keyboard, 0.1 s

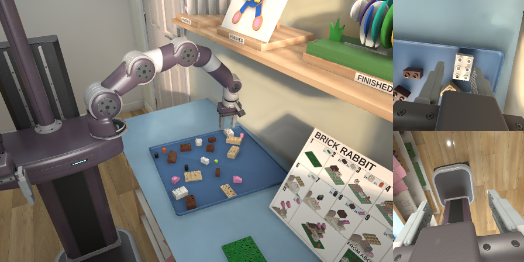R -464 482 487, 0 100 0, -90 0 -43, 94. L 107 684 1153, -7 98 19, 96 2 29, 46. Base. Camera 742, -2 52 85, 100 5 0

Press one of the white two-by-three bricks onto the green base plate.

L> f1 w1
